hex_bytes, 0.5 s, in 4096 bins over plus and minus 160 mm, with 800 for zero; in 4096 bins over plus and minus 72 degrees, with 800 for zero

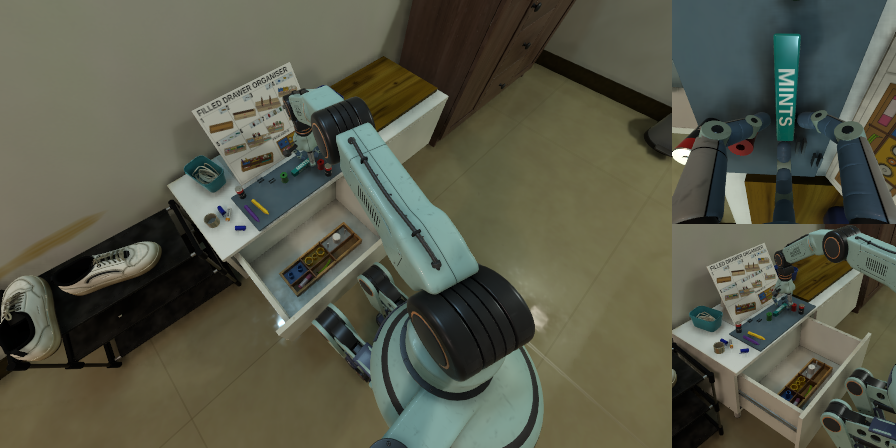R -98 770 686, 6 100 6, -30 -4 95, 37, tips 0 -26 147, 23 13 147, -23 13 147. Base. Camera 1048, 0 89 46, 100 0 0

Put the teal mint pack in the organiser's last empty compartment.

8047FE817800800800D3D8008508017BF7D78018417D7801800800800
